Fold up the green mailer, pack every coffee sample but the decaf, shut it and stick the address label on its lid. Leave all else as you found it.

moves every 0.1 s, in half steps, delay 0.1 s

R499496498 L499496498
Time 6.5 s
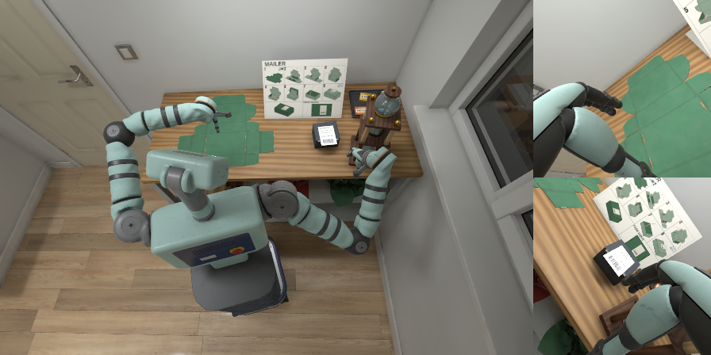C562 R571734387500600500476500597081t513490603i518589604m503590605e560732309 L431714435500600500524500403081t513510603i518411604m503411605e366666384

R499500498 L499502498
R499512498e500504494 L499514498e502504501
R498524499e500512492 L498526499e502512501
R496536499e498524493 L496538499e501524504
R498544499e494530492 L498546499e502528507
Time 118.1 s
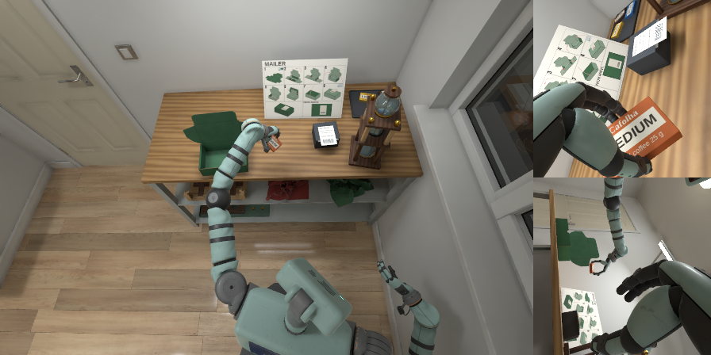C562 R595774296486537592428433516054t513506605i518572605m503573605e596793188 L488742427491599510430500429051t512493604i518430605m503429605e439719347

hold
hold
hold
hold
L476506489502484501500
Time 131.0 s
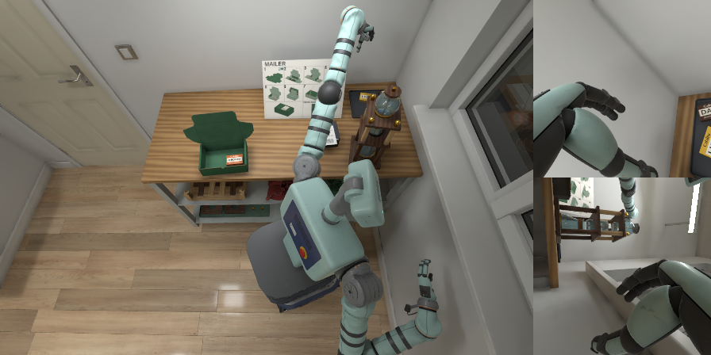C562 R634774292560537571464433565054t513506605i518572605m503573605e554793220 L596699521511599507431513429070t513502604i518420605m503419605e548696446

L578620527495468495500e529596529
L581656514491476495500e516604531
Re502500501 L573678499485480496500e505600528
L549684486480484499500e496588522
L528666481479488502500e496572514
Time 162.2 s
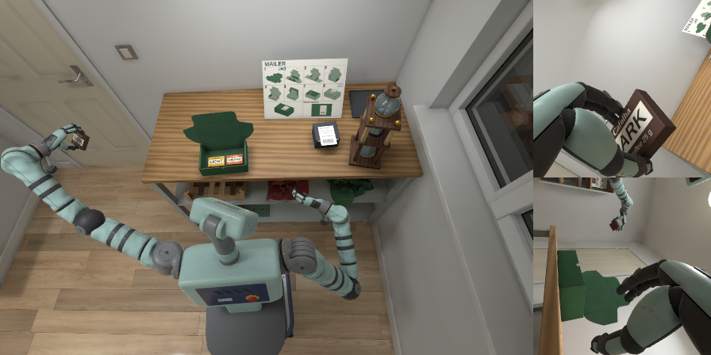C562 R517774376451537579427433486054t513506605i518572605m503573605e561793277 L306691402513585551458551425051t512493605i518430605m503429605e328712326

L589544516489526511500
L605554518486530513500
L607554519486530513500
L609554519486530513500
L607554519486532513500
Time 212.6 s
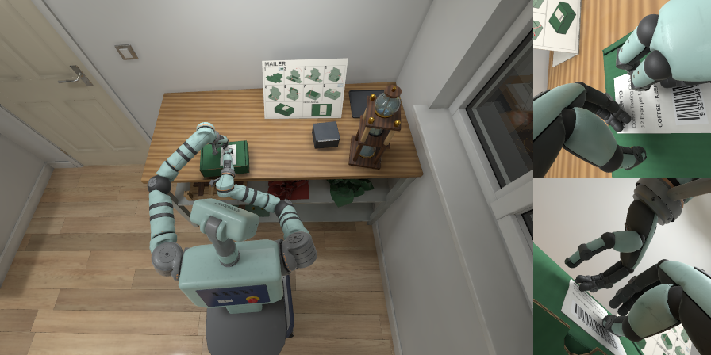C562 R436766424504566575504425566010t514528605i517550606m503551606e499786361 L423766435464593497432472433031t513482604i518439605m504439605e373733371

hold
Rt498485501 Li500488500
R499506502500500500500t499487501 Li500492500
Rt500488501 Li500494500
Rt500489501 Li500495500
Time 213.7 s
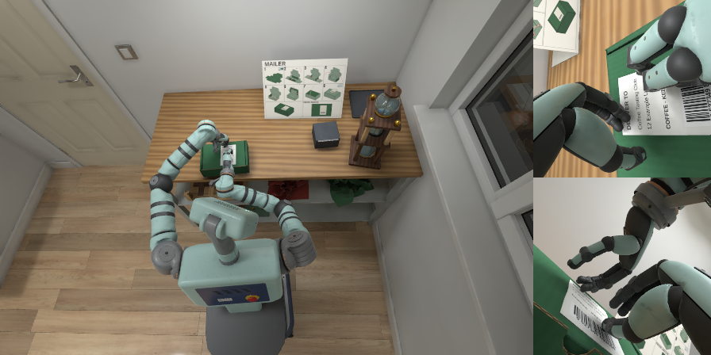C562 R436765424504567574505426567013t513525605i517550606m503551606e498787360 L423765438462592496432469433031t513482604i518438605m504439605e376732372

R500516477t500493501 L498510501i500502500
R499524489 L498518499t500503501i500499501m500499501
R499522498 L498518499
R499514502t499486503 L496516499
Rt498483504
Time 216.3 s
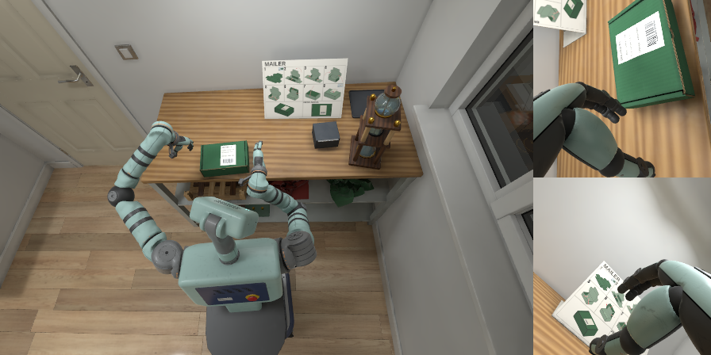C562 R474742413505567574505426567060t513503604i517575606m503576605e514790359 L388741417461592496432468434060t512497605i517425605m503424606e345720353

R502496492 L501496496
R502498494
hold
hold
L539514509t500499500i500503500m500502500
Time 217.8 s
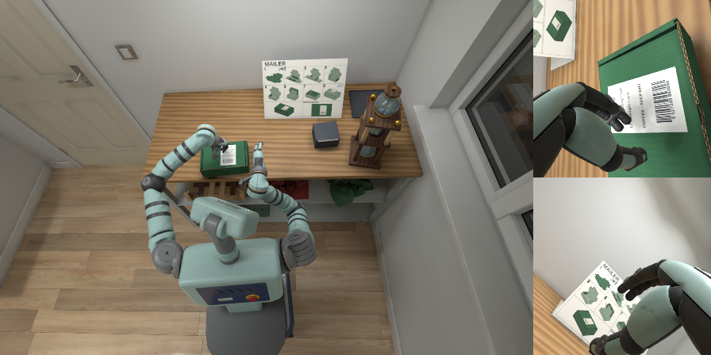C562 R475742412505567574505426567060t513503604i517575606m503576605e513791359 L425762427461592496432468434029t513482604i517441605m503440605e369728369

L499520496t500501500
L499510498
L499512498
Li501498501
hold
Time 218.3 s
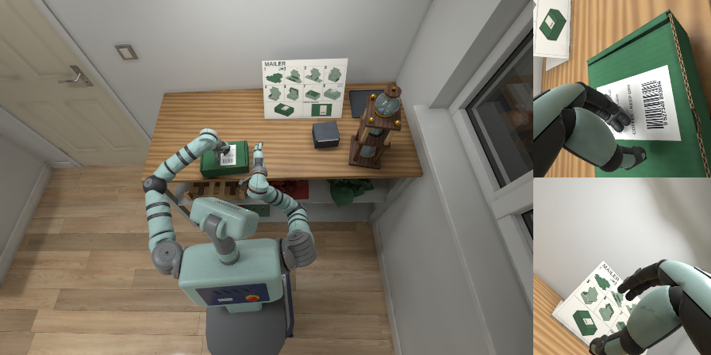C562 R475742412505567574505426567060t513503604i517575606m503576605e513791359 L425766427462592497432470433029t513482604i516442604m503440606e369732369

hold
Li502495502
L497504497
L497484497i502494502
L491460495t500502500i502491502m500497500
L464444486t500508500i501489500m500492500
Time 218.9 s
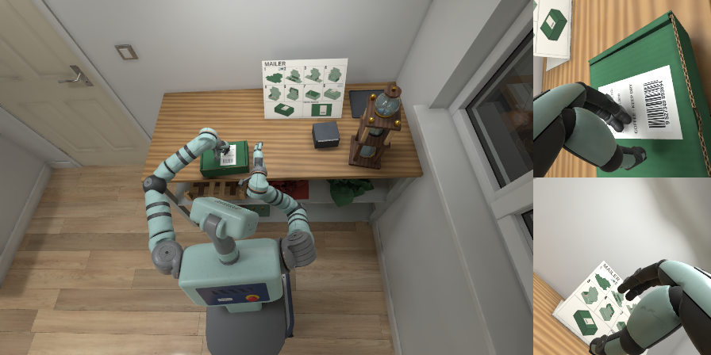C562 R474743412505567574505426567060t513503604i517575606m503576605e513791359 L425764427462592496432469434031t513482604i518438606m503440606e369732369

L438444477t500513500i499488499m500487500
L424446473t500513500i499490499m500488500
L422448475
L421450477
L421448477
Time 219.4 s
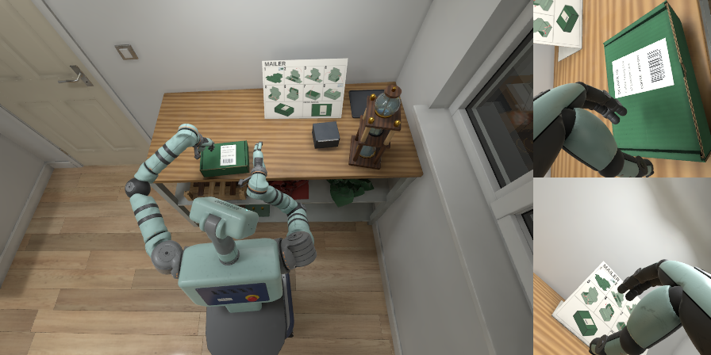C562 R474742412505567574505426567060t513503604i517575606m503576605e513791359 L407750421462592497432469434058t512496605i518425606m503426606e357724363

L423448477
L430452477
L457470484
L487488494
hold
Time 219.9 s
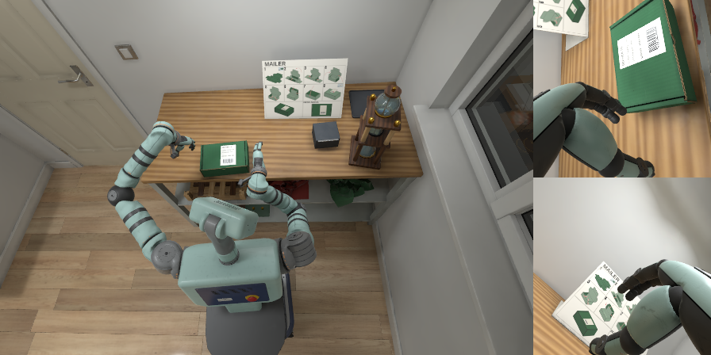C562 R474742412505567574505426567060t513503604i517575606m503576605e513791359 L390740416462592497432469434060t512497604i518424606m503425606e345719354

hold
hold
hold
hold
hold
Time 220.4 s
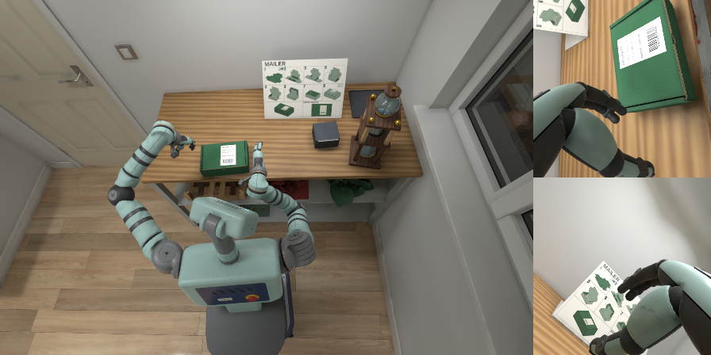C562 R474742412505567574505426567060t513503604i517575606m503576605e513791359 L390740417461592496432469434060t512497604i518424606m503425606e345719354

hold
hold
hold
hold
hold
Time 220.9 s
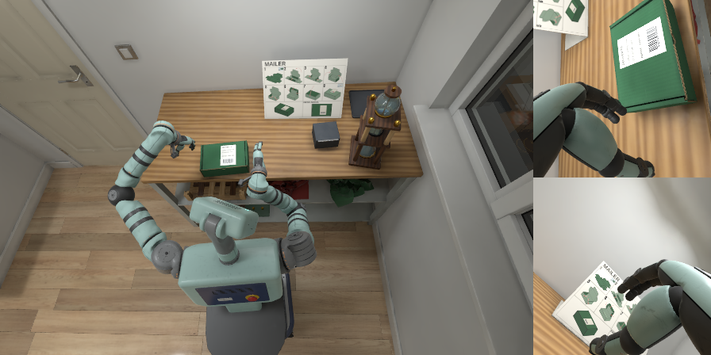C562 R474742412505567574505426567060t513503604i517575606m503576605e513791359 L390740417461592496432469434060t512497604i518424606m503425606e346719354

hold
hold
hold
hold
hold
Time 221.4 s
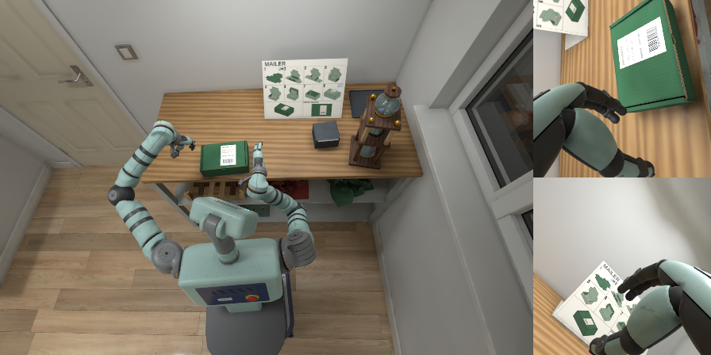C562 R474742412505567574505426567060t513503604i517575606m503576605e513791359 L390740417461592496432469434060t512497604i518424606m503425606e346719354

done
